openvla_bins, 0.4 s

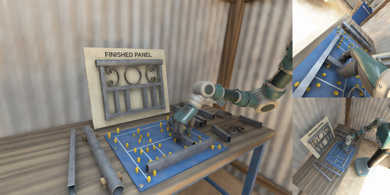R 155 167 670, -4 95 31, -85 13 -51, 13, tips 15 32 125, 24 60 125, 7 60 126, -10 43 56, -22 42 51. Base. Camera 400, 3 -95 -30

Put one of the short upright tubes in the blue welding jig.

129 132 129 128 128 128 0 128 128 128 128 128 128 128 128 128 128 128 128 128 128 128 128 128 128
